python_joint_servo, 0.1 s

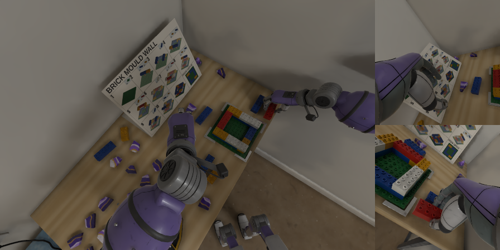R joints 113 50 -97 83 96 -42 -13, 612 -204 49, 0 0 -100, 75 66 0, 25, tips 14 26 124, 25 66 126, 6 67 125, -10 42 57. L joints 128 66 -78 120 67 -70 48, 541 209 279, 25 -4 -97, -95 17 -26, 47, tips 15 -16 124, 24 -77 125, 6 -78 125, -10 -40 66. Torso joints 409. Base. Camera 372 239 769, 35 -7 -94, -26 -97 -2
right.servo_j([1.981, 0.879, -1.700, 1.449, 1.680, -0.738, -0.218])
right.gripper.move(0.025)
right.move_thumb(0.014, 0.026, 0.124)
right.move_index(0.025, 0.066, 0.126)
right.move_middle(0.006, 0.067, 0.125)
right.move_ring(-0.010, 0.042, 0.057)
left.servo_j([2.228, 1.147, -1.353, 2.096, 1.168, -1.219, 0.840])
left.gripper.move(0.047)
left.move_thumb(0.015, -0.016, 0.124)
left.move_index(0.024, -0.077, 0.125)
left.move_middle(0.006, -0.078, 0.125)
left.move_ring(-0.010, -0.040, 0.066)
torso.move(0.409)
base.move(0.000, 0.000, 0.000)

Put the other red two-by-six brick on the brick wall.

right.servo_j([2.080, 0.893, -1.744, 1.604, 1.585, -0.766, -0.004])
right.gripper.move(0.010)
right.move_thumb(0.019, 0.061, 0.110)
right.move_index(0.021, 0.046, 0.119)
right.move_middle(0.005, 0.051, 0.118)
left.servo_j([2.227, 1.147, -1.354, 2.096, 1.167, -1.218, 0.841])
left.move_index(0.024, -0.078, 0.125)
